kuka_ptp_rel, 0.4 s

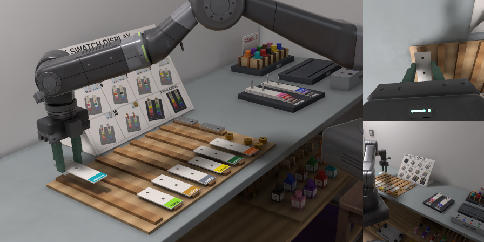R joints -67 79 25 0 76 45, 409 671 61, 0 0 -100, 38 -92 0, 39. Torso joints 467. Base. Camera -626 911 566, 82 -43 -37, -48 -88 -4

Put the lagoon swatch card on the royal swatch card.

PTP_REL {A1 4.12, A2 -9.96, A3 17.30, A4 -0.01, A5 -7.40, A6 -3.62}
GRIP(28.8)
